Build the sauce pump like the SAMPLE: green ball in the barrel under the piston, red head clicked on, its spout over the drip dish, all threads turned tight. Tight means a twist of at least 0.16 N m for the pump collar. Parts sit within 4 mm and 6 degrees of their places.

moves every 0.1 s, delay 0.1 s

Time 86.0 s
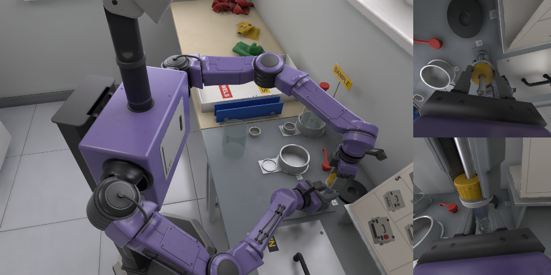C548 R608721387588529537539500408031e507682306 L604705386500600500458499409044e549640449

L499500501500573499500
L500500500500572500500
L500500500500572500500
L500500500500573500500
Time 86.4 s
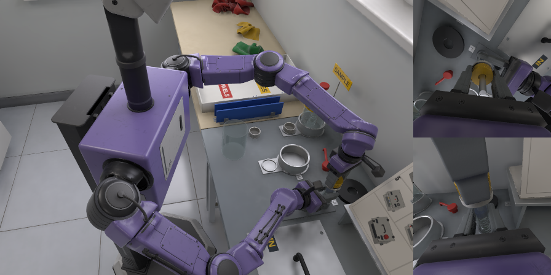C548 R608721387588529537539500408031e507682306 L604705386500600499406500466044e549639449

L500500500500573499500
L500500500500573499500
L500500500500573499500
L500500500500573500500
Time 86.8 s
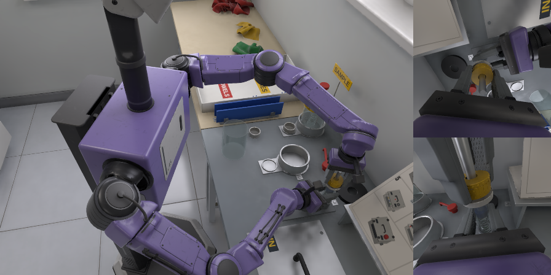C548 R608721387588529537539500408031e507682306 L604705386500600500409500542044e549638448

L500500500500573500500
L500500500500571500500
L500500500500564500500
L500500500500553500500
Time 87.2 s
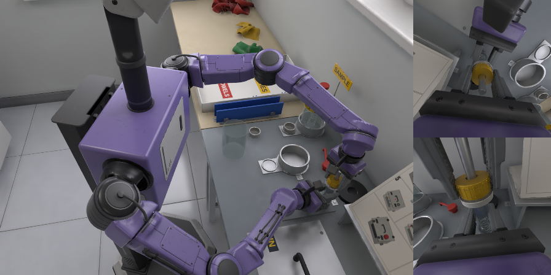C548 R608721387588529537539500408031e507682306 L604705386500600500465500594044e549637448

L500500500500536500500
hold
hold
hold
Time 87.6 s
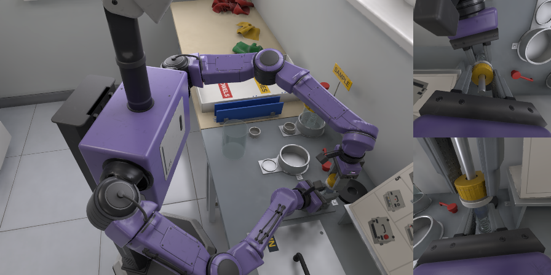C548 R608721387588529537539500408031e507682306 L604705386500600500504500600044e549637448

hold
hold
L500500500500500500510
L500500500500500500509
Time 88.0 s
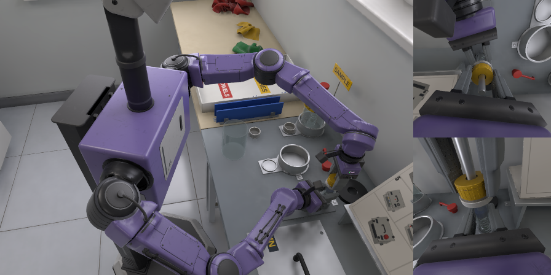C548 R608721387588529537539500408031e507682306 L604705386500600500505500600044e549637448

hold
hold
L499500500500492500500
L499500500500478500500
L499500500500460500500
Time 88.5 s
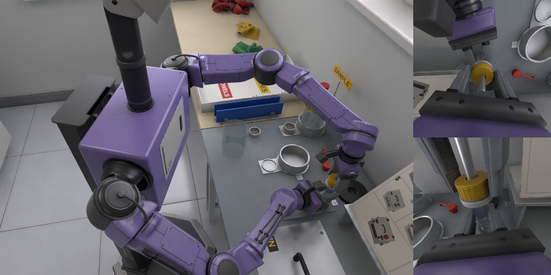C548 R608721387588529537539500408031e507682306 L604705386500600500501500600053e549637448

L500499500500442500500
L500499500500430500500e500505503
L500500500500423500500
L500500500500420500500
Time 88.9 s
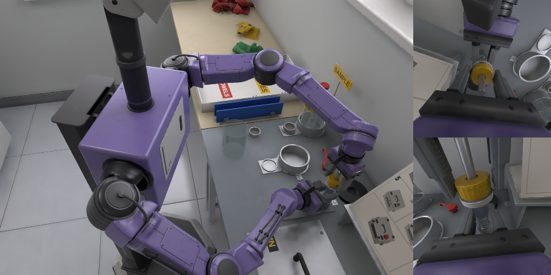C548 R608721387588529537539500408031e507682306 L604705386500600500444500583053e549638448

L500500500500419500500
L500499500500419500500
L500500500500419500500
L499500500500419500500
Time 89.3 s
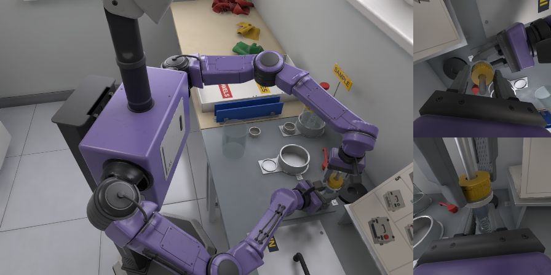C548 R608721387588529537539500408031e507682305 L604705386500600500401500511053e549639448

L500500500500419500500
L500500500500419500500
L500500500500419500500
L500500500500419500500
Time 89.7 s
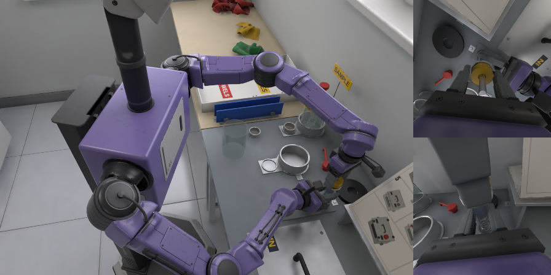C548 R608721387588529537539500408031e507682305 L604705386500600500428499431053e549640449

L500499500500420500500
L499500500500420500500e501507502
L500500500501420500500
L499500500500424500500
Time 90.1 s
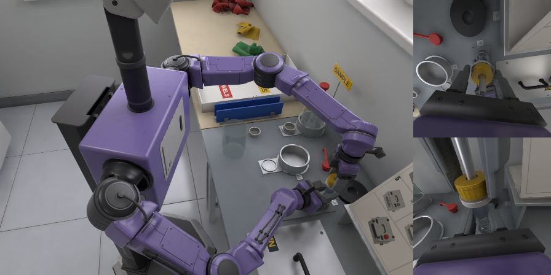C548 R608721387588529537539500408031e507682305 L604705386500600499507499400053e550642449

L500500500500433500500
L500500500500450500496
L500500500500470500500
L500500500500486500488
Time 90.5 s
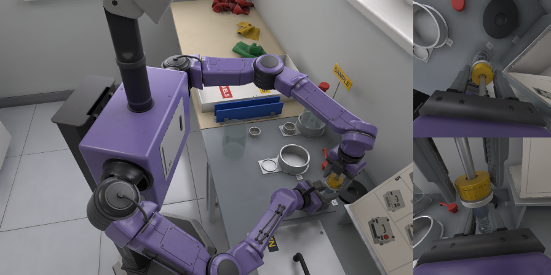C548 R608721387588529537539500408031e507682305 L604705386500600500569500427049e550643450

hold
hold
hold
L500500500500500500495
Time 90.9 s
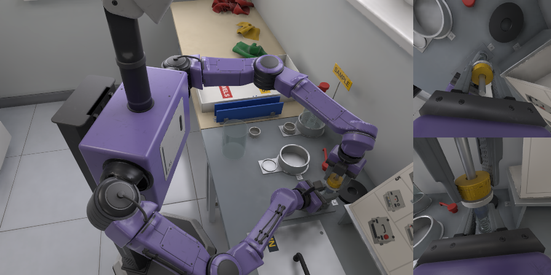C548 R608721387588529537539500408031e507682305 L604705386500600500574500433044e550643450

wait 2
L500500500500515500500
L500500500500530500500
L500500500500549500500
L500500500500559500500
L500500500500560500500
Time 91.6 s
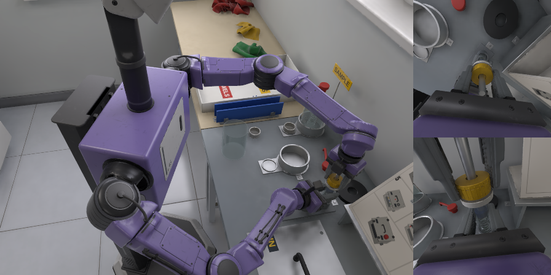C548 R608721387588529537539500408031e507682306 L604705386500600500548500413044e550642449

L499500500500557500500
L500500500500555500500
L500500500500554500500
L500500500500551500500
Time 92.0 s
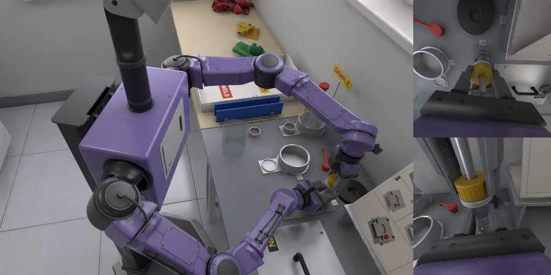C548 R608721387588529537539500408031e507682305 L604705386500600500488500401044e549641449

L499500500500544500500
L499500500500531500500
hold
hold
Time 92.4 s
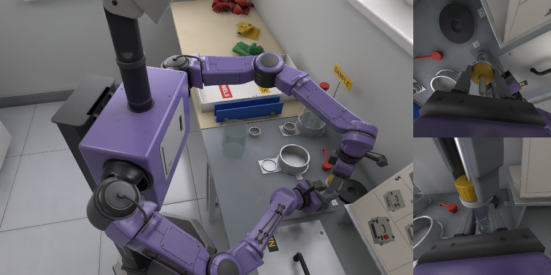C548 R608721387588529536538500408031e507682306 L604705386500600500447500415044e549640449

hold
hold
hold
R500500500500499500525 L500500500500501500514
